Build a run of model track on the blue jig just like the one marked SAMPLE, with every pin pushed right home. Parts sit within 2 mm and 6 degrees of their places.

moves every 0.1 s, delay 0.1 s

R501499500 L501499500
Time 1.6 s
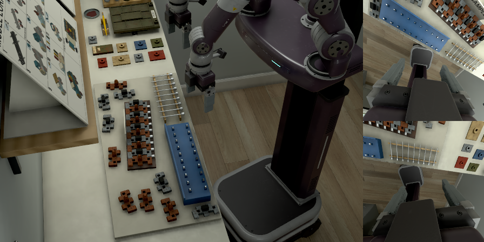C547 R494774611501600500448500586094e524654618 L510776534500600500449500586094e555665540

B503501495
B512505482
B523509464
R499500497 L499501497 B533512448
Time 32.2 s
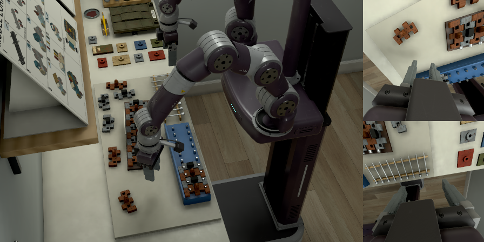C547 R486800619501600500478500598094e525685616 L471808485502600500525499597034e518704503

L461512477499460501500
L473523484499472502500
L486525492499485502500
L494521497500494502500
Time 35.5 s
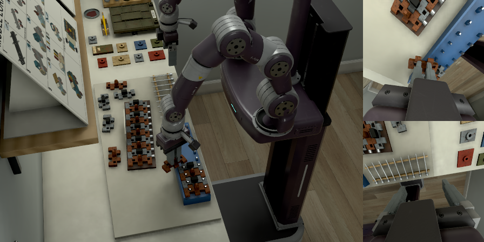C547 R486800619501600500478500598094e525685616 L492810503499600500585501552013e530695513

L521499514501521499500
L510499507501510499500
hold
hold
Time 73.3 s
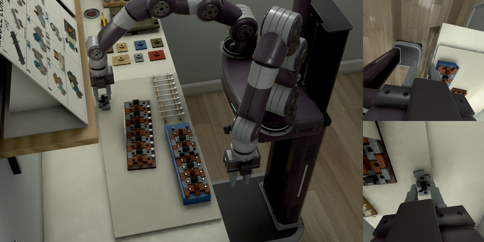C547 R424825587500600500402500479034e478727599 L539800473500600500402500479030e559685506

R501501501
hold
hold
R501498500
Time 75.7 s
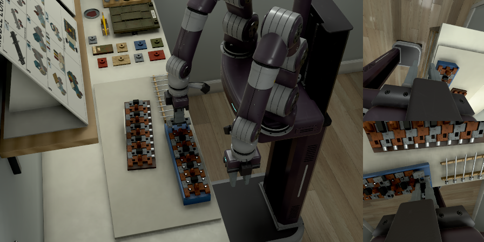C547 R494811548500600500479500598013e520697580 L539800472500600500402500479030e559685506

hold
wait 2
R501503500
R502507500
R502512500
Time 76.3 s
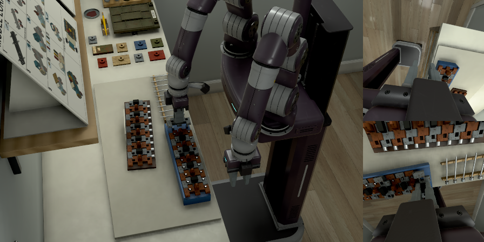C547 R494812548500600500479500598013e520698580 L539800472500600500402500479030e559685506

R501516501
R500514501
R500509501
R501504501
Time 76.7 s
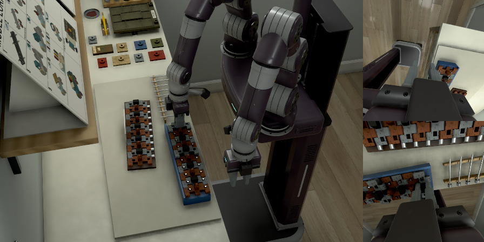C547 R495817548500600500479500598013e518701577 L539800472500600500402500479030e559685506

R501501501500500500510
R501500501500500500507
R500498501
R500491501
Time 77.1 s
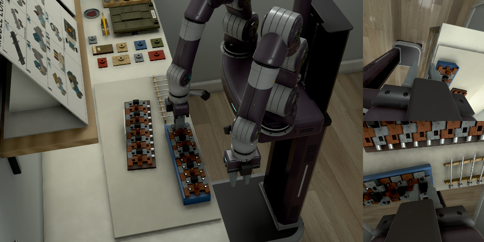C547 R495819548500600500479500598020e517702576 L539800472500600500402500479030e559685506

R500482501
R501473501
R501469501
R501477501
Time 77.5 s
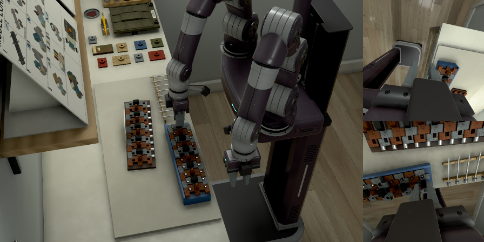C547 R495812548500600500479500598020e520698579 L539800472500600500402500479030e559685506

R500488501
hold
R500499501
hold
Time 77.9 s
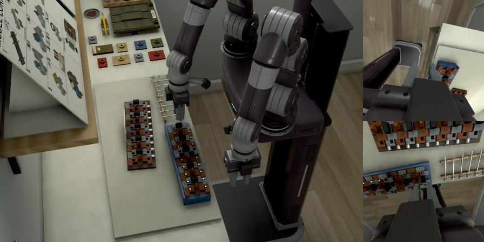C547 R495806548500600500479500598020e522695582 L539800472500600500402500479030e559685506

hold
B497502500
B490509500
B478518499
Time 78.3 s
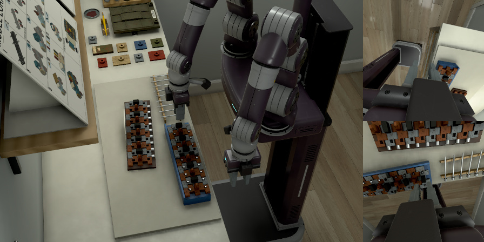C547 R495806548500600500479500598020e523695582 L539800472500600500402500479030e559685506

B468527499
B459534500
B454539500
B453540499
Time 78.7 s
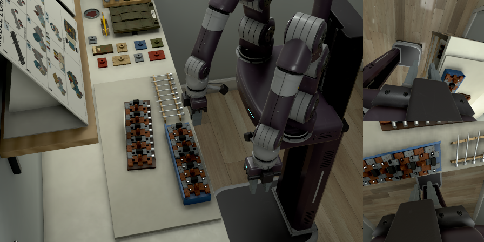C547 R512806540500600500479500598020e537695575 L556800464500600500402500479030e574685499

B454538499
B460533500
B468527500
B478518500
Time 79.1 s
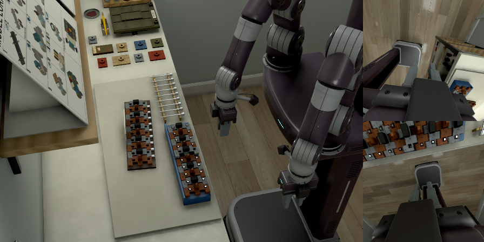C547 R533806528500600500479500598020e558695564 L577800453500600500402500480030e595685487

B489508500
hold
hold
hold
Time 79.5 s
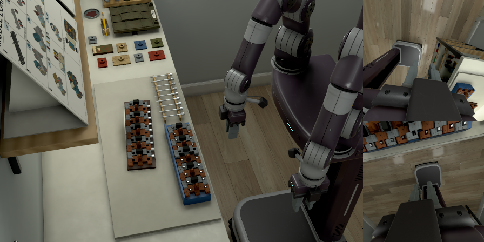C547 R537806527500600500479500598020e565695561 L581800451500600500402500480030e602685484

hold
hold
hold
hold
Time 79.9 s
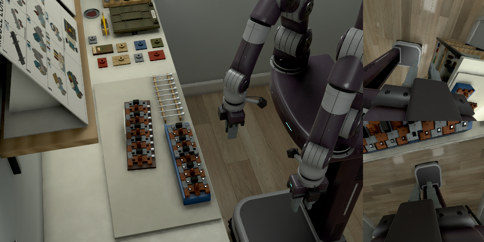C547 R537806526500600500479500598020e565695561 L581800451500600500402500480030e601685484

hold
R494499507500500500497 L501499494
R487499515500500500497 L503499485
R474500528 L505499473
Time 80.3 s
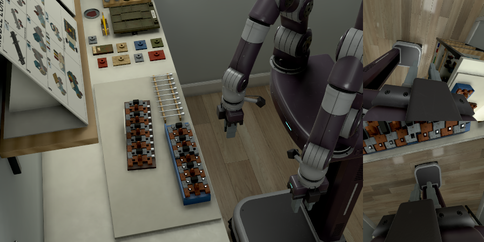C547 R536806528500600500479500598017e564695561 L582800449500600500402500480030e601685484

R463500540 L507499467
R455499549 L506499471
R451500553 L504499480
R451502555 L503499490
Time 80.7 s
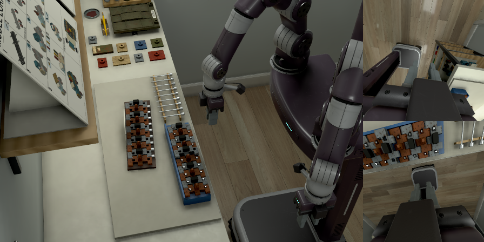C547 R520806544501600499479501598017e557695568 L584800437500600501402500480030e601687476

R451507554
R457520548
R464531540
R477531526
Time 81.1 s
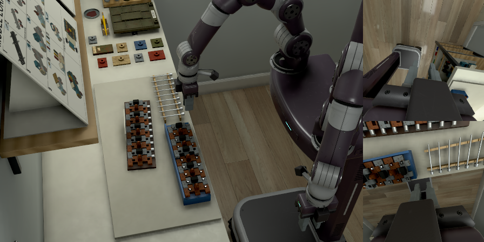C547 R501812564501600499479502598017e545700577 L584800435500600500402500480030e601688474

R488524514
R497512505
hold
hold
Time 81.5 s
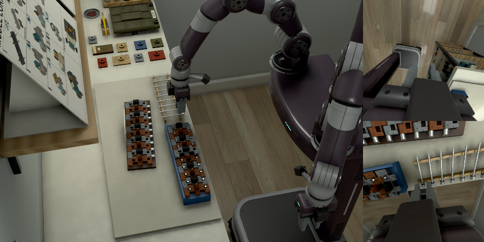C547 R496820569501600499479501598017e537707579 L584800435500600500402500480030e601688474

hold
hold
hold
hold
hold
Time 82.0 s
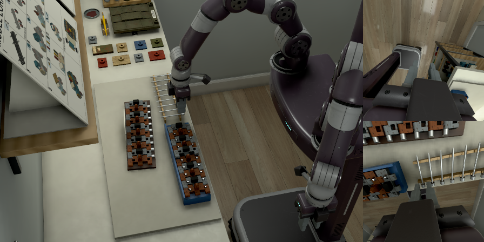C547 R496820569500600500479500598017e537707579 L584800435500600500402500480030e600688474

hold
hold
R501499500
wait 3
R502491495500494500517
R502482487500487500500
R503474473500476500500 L502499501
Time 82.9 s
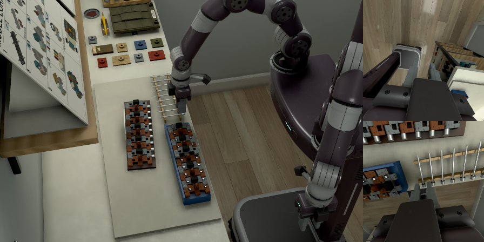C547 R497819568501600500476500597031e537706579 L584800435500600500402500480030e600688474

R504473461500465500500
R504481450500455500500
R505491442500448500500
R506498439500445500500
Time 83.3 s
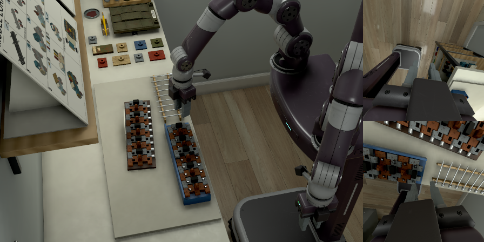C547 R498809553500600500435500576034e542703572 L585800435500600500402500480030e601687475

R506499441500445500500
R505500446499450500500
R504500453499457500500
R504500467499470500500
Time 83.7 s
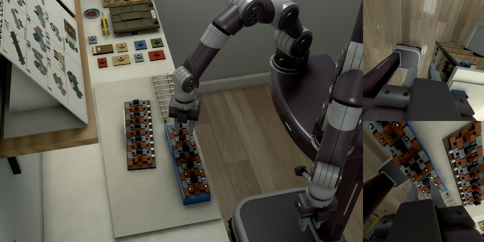C547 R500809529500600501401500510034e543707559 L584800435500600500402500480030e601687475

R503499480499481501500
R502500492499491500500
R501499498499497500500
hold
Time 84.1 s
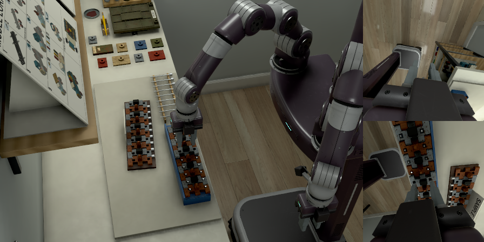C547 R501809519500600501402500479034e544710554 L584800435500600500402500480030e601687475

hold
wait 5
R500499502
hold
hold
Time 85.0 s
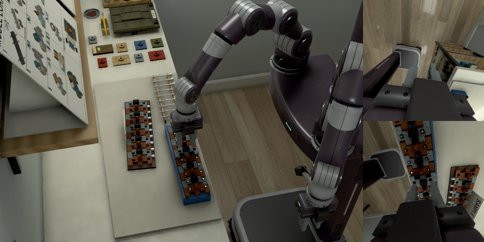C547 R501809519500600500402500479034e544710554 L584800435500600500402500480030e601687475

hold
R501502501
R501506500
R501511500
R501515501
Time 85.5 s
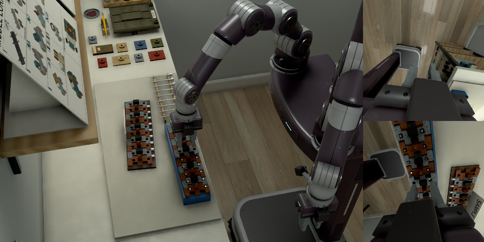C547 R501810519500600500402500479034e543711554 L584800435500600500402500480030e601687475

R501513501
R501508501
R501503501
hold
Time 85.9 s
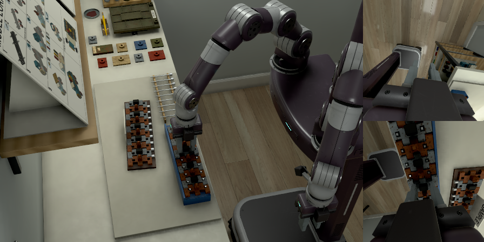C547 R501816518500600500402500479034e542714553 L584800435500600500402500480030e601687475

hold
R500499501500500500466
hold
hold
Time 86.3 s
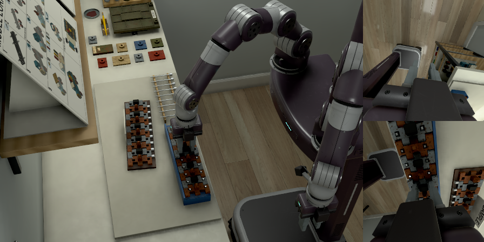C547 R501816518500600500402501479021e542714553 L584800435500600500402500480030e601687475

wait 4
R501498501
hold
R502498502
hold
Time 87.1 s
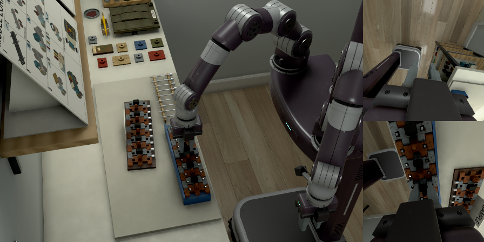C547 R501816518500600500402500479021e542714553 L584800435500600500402500480030e601687475

hold
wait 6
R501500501
R501502501
R501503501
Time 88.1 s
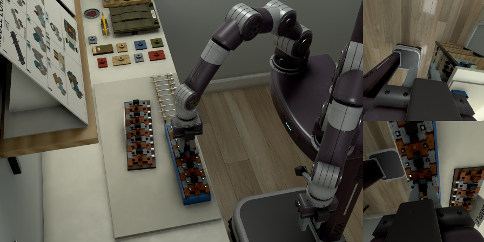C547 R501816519500600500402500479021e542714553 L584800435500600500402500480030e601687475

R501504501
R501505501
R501505501
R500504501
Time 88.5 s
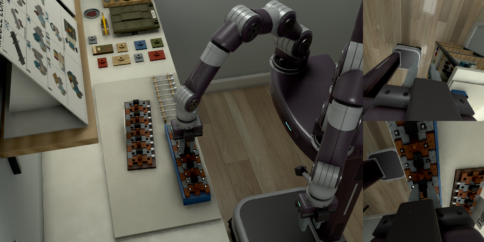C547 R501818519500600500402500479021e541715552 L584800435500600500402500480030e601687475

hold
hold
hold
R501499501500500500510
R501498501500500500509
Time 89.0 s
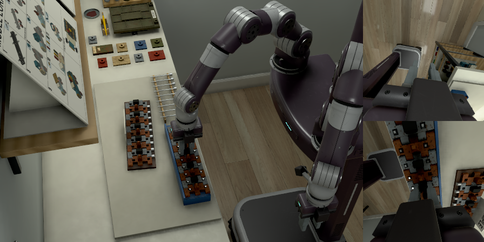C547 R501819519500600500402501479021e541716552 L584800435500600500402500480030e601687475

R501491501
R501481502
R500468505500503500500
R500460511500508500500
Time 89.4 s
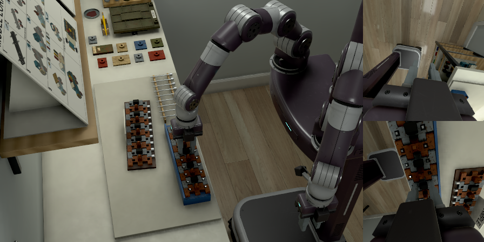C547 R501815519500600500402500479030e542714553 L584800435500600500402500480030e601687475

R499464523500519500500
R498477537500532500488
R496489550500544500500
R495497560500553500500
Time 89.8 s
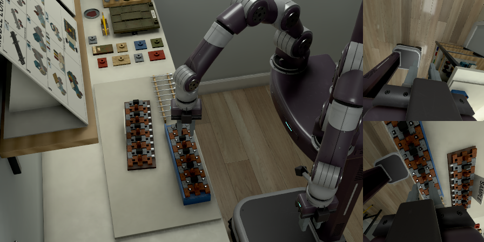C547 R500802527500600500400500504017e546704560 L585800435500600500402500480030e601687475

R496507564500556499500
R496517565500557499500
R496531561500554500500
R496541553501546500500
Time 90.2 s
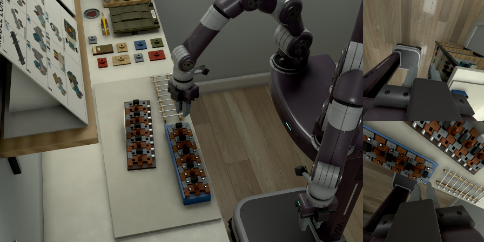C547 R498805551500600499431501573018e545701573 L584800435500600500402500480030e601688474

R498538539501533500500
R499526525501521500500
R501513513501511501500
R501504505
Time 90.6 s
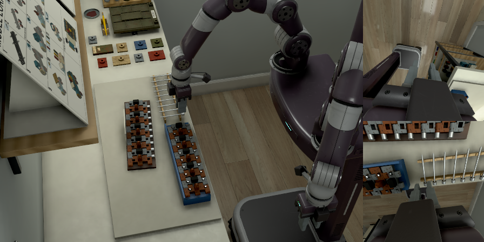C547 R496819568501600500475500597018e538707579 L584800435500600500402500480030e601688474

hold
hold
hold
hold
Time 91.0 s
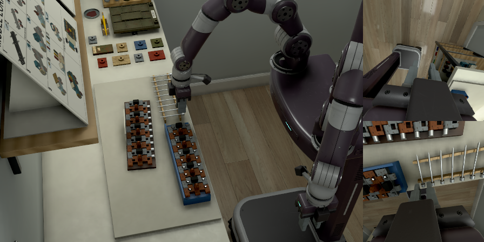C547 R496820569500600501479499598018e537707579 L584800435500600500402500480030e601687475

hold
R508505502
R515512503
R513517502499500500500
R507517501
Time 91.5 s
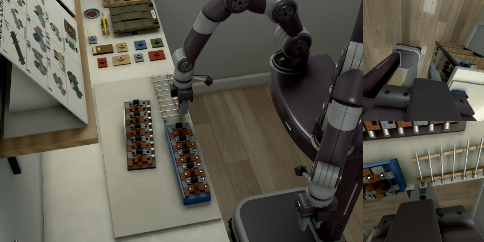C547 R499823569500600501479499598018e537708579 L584800435500600500402500480030e601688475

R502511501
R501503501500500500482
hold
R501499501 L501499501
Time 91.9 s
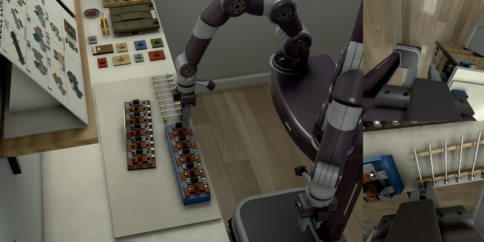C547 R501828569500600500479500598011e536710579 L584800435500600500402500480030e601687475

hold
hold
R501495501
R505490502
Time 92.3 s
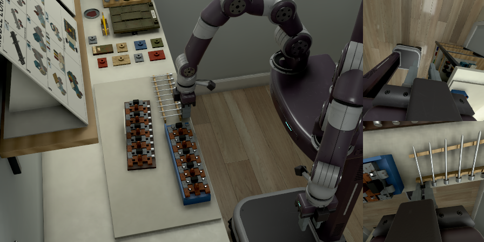C547 R501827569500600500479500598011e536710579 L584800435500600500402500480030e601687475

R516488504
R531491505
R547495502
R559498494
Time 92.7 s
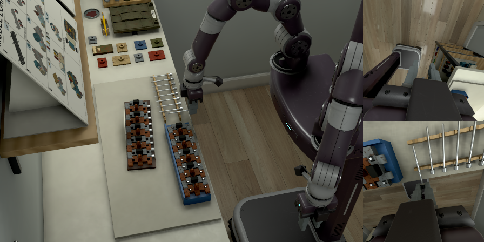C547 R509824571499600500479500598011e540706579 L584800435500600500402500480030e601687475

R557499476
R548500458
R534500443
R523500435
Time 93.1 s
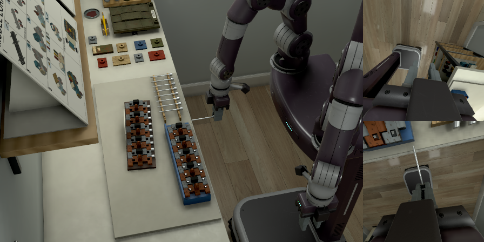C547 R531823559499600502479498598011e551701573 L585800435500600500402500480030e601687475

R517500431
R516500430
R516499430
R516499431498500499500
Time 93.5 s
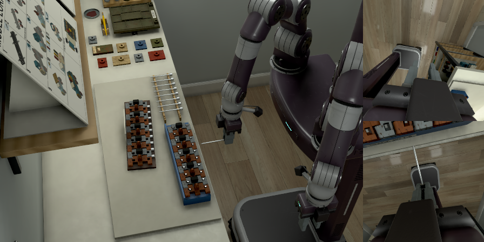C547 R538824531499600502479498598011e558704557 L584800435500600500402500480030e601687475

R516499431
R514499433
R512499442
R509500455
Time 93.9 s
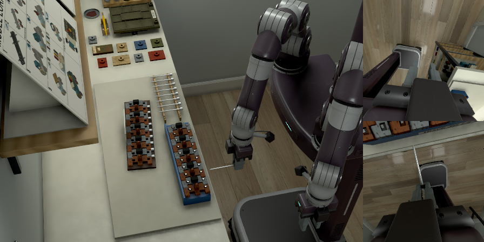C547 R544823504499600502479498598011e563710542 L584800435500600500402500480030e601687475

R504500473
R498499487
R496499495
R496499498499500500500
